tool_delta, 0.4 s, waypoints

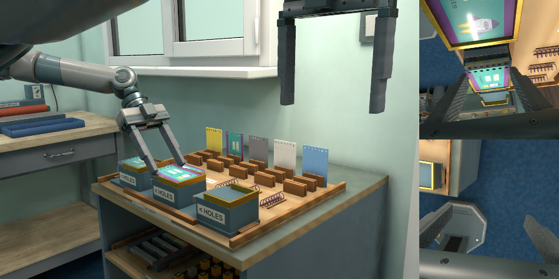R 168 70 529, 0 100 0, 69 0 -72, 128. L -112 263 869, 45 75 -49, 72 1 69, 74. Base. Camera 360, -1 23 97, 100 3 0

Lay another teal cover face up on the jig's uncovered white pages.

R500500500500500500500 L500500501499501500512 B500500500
